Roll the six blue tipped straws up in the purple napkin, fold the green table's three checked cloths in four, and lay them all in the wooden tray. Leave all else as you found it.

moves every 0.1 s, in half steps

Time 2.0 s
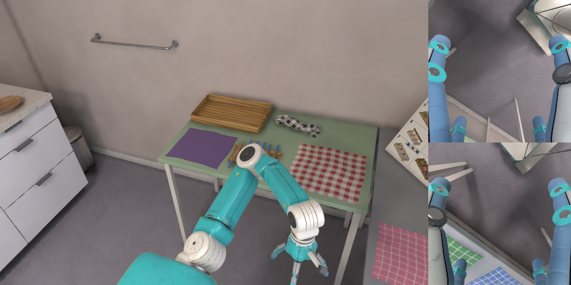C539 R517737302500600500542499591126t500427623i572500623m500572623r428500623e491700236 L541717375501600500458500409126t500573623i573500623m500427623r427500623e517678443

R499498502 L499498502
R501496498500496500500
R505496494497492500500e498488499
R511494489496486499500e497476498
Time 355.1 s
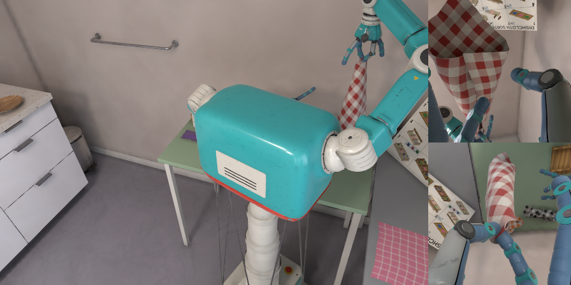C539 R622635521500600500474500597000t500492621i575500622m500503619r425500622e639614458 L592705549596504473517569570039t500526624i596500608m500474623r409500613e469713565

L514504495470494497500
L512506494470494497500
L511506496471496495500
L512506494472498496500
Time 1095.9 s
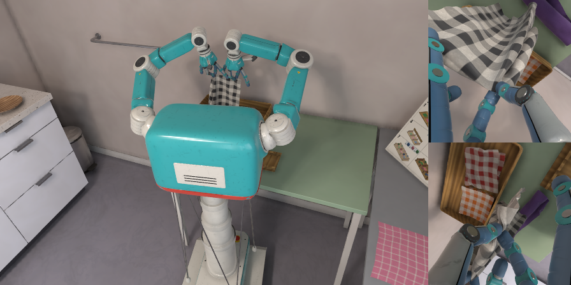C539 R511682596501596529429521432000t500495623i575500622m500505621r424500622e574653558 L486683609521596518443527423000t500502623i583500619m500493625r425500622e408663599

B503544517
B503545509
hold
L498496496
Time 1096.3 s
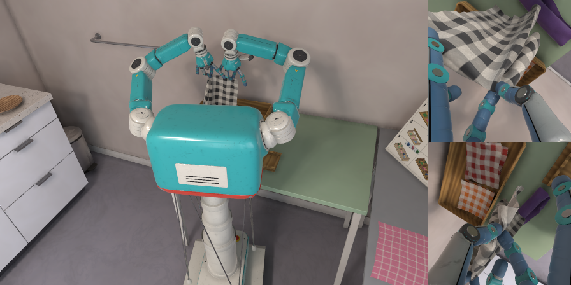C539 R507683597500596529432521429000t500495623i575500622m500505621r424500622e573653561 L482683609520596518446527420000t500502623i583500619m500493625r425500622e405663597

hold
R501498498 L501498498
hold
hold
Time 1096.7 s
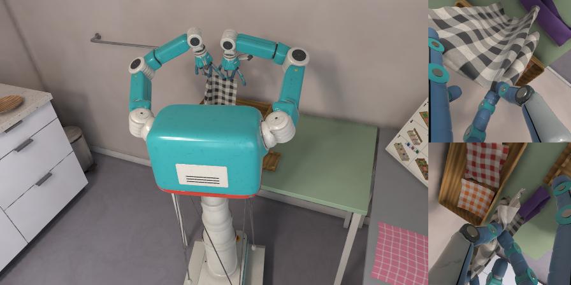C539 R506683598500596529433521429000t500495623i575500622m500505621r424500622e573653561 L481683609520596519447527420000t500502623i583500619m500493625r425500622e405663596

hold
hold
hold
B500500500
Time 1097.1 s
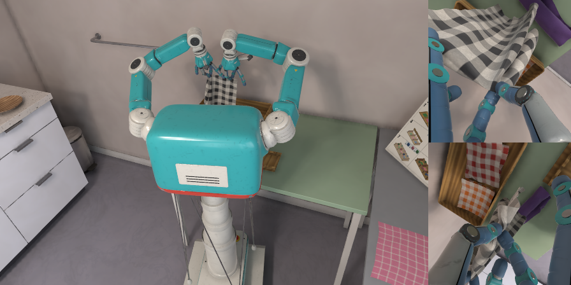C539 R506683598500596529433521429000t500495623i575500622m500505621r424500622e573653561 L481683609520596519447527420000t500502623i583500619m500493625r425500622e405663596

hold
hold
R506496499500502500500 L507498498500502500500
R509500502
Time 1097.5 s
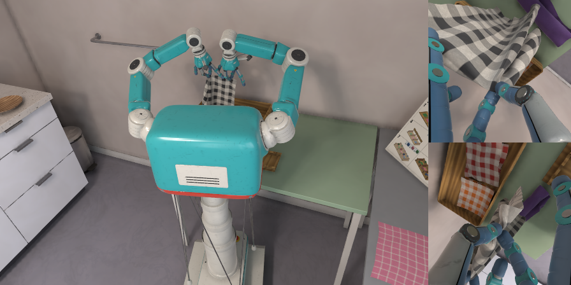C539 R506683598500596529433521429000t500495623i575500622m500505621r424500622e572653561 L481683609520596519447527420000t500502623i583500619m500493625r425500622e405663595

hold
R495494494 L494494495
R496498499 L496498499
R503504502500498500500 L503504500500498500500
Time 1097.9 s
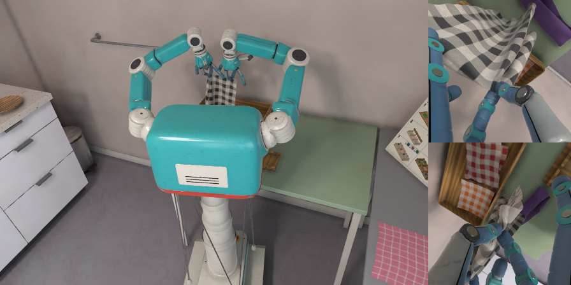C539 R506683598500596529433521429000t500495623i575500622m500505621r424500622e573653561 L481683609520596519446527420000t500502623i583500619m500493625r425500622e405663596

R510506497 L508506496e501494498
R516508492 L516508492e505486496
R520512490 L522510492e510490497
R525516491500502500500 L525516494e514500501
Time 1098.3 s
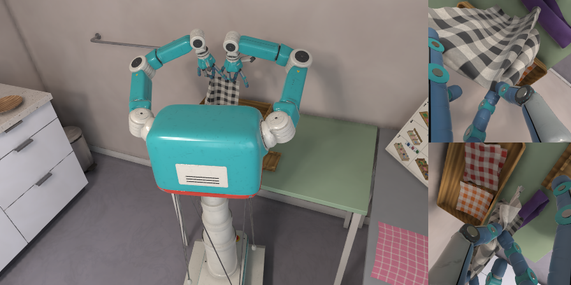C539 R510685597500596529433521429000t500495623i575500622m500505621r424500622e576655560 L484686608520596519447527420000t500502623i583500619m500493625r425500622e407661596

R528516494 L526518495500502500500
R528518494 L526516492
R527518491 L527518491
R527518491 L529518492
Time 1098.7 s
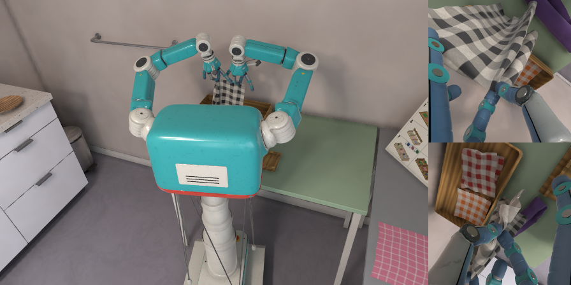C539 R516690596500596529433521429000t500495623i575500622m500505621r424500622e583658559 L490690607520596519446527420000t500502623i583500619m500493625r425500622e411662597

R526516492500502500500 L528518494
R525518494 L525518494
R521520493 L521518493
R516522495 L515520497
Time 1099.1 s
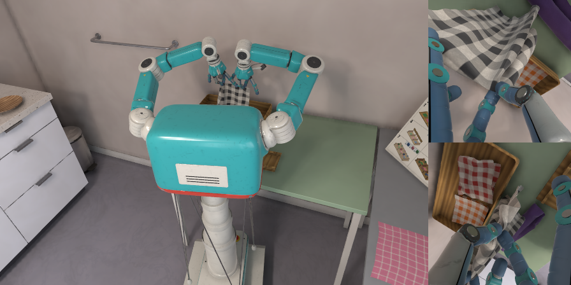C539 R521694595500596529432521430000t500495623i575500622m500505621r424500622e588661556 L496695606520596519446527420000t500502623i583500619m500493625r425500622e416664597

R511524499 L510524500
R504526501 L503526502
R498528503 L498528503
R494528505 L494528505
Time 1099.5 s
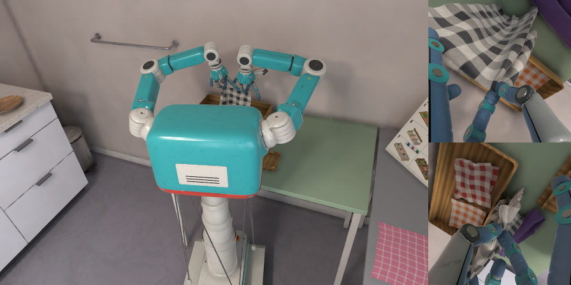C539 R523701595500596529432521430000t500495623i575500622m500505621r424500622e590664556 L497701607520596519446527420000t500502623i583500619m500493625r425500622e416668598

R491528508 L491526508
R489526511 L489526511503502500500
R486522515 L486524515
R484520518503500500500 L484520518501500498500
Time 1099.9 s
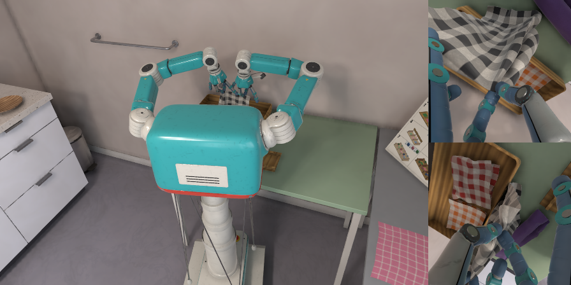C539 R520707598500596529432521430000t500495623i575500622m500505621r424500622e588668559 L495708610521596520445528421000t500502623i583500619m500493625r425500622e413672599

R482518519 L482518519
R486516522503500500500 L484514521503500500500
R487512523504500498500 L487512523504500498500
R490510525504500498500 L490510525504500498500
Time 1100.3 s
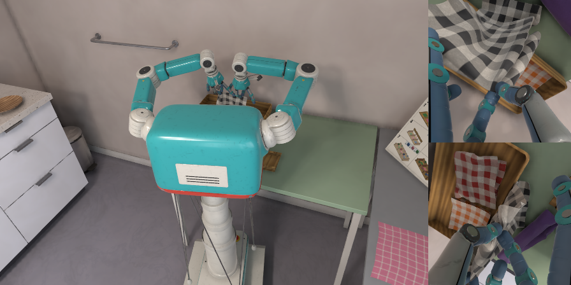C539 R517711603501595531432523430000t500495623i575500622m500505621r424500622e584670562 L492712615522595521446530421000t500502623i583500619m500493625r425500622e409675599

R492508527504500498500 L492508529504500498500
R495506529506500499500 L494506531504498498500
R496504532506500499500 L497504530506498499500
R498502532505500496500 L498502532507500498500
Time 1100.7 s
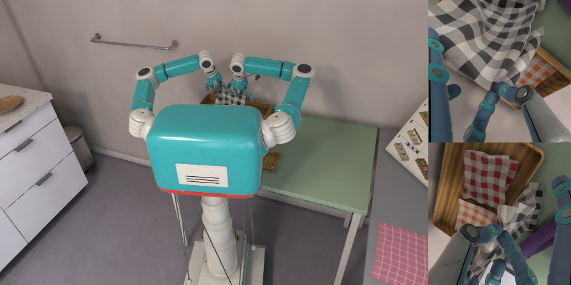C539 R516713610502594533432526431000t500495623i575500622m500505621r424500622e581672563 L491714622522594524447533422000t500502623i583500619m500493625r425500622e408677599

R501502531505500496500 L500502530505500496500
R501500531507500498500 L501500531505500496500
R502500530507500498500 L504500531507500498500
R505498526507500498500 L505498529507500498500
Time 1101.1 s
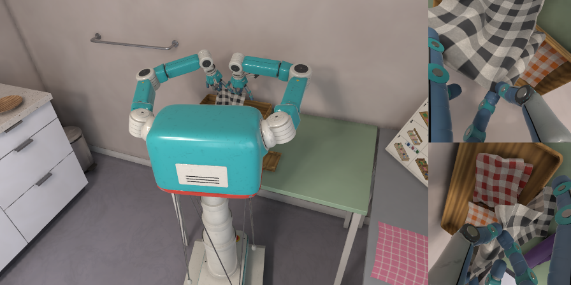C539 R517714618504593537433530433000t500495623i575500622m500505621r424500622e579672565 L491715630524593528447537424000t500502623i583500619m500493625r425500622e409678599

R506498525507500498500 L504498524505500496500
R504498518 L505498516504500498500
R501498511503500500500 L504496511504500498500
R502496504
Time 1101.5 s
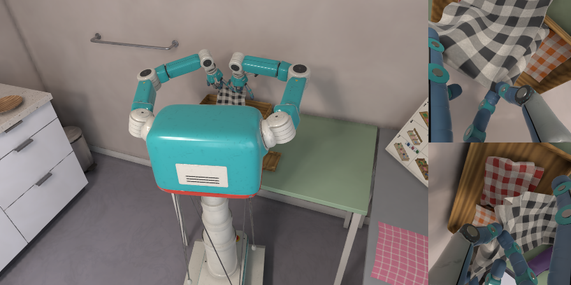C539 R518714623505591540433533434000t500495623i575500622m500505621r424500622e578673565 L492715634526592531448540425000t500502623i583500619m500493625r425500622e410679599

L500496500
hold
hold
hold
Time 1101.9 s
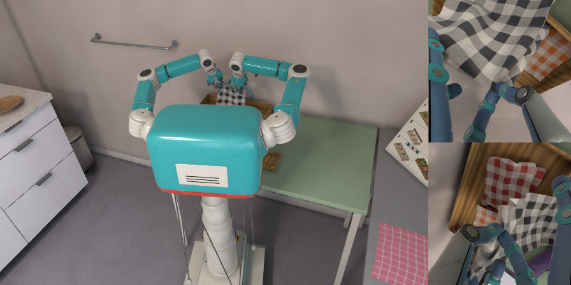C539 R518714623505591540433533434000t500495623i575500622m500505621r424500622e578673565 L492715635526591531448541425000t500502623i583500619m500493625r425500622e410679599

hold
hold
hold
hold
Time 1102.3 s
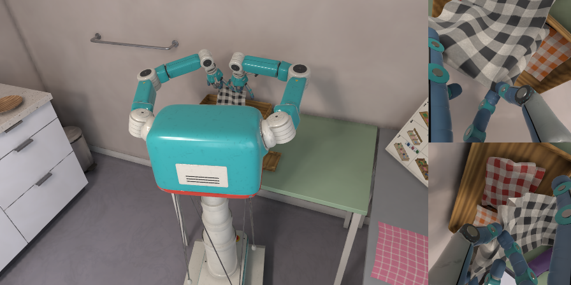C539 R518714623505591540433533434000t500495623i575500622m500505621r424500622e578673565 L492715635526591531448541425000t500502623i583500619m500493625r425500622e410679599

hold
hold
L498498499
hold
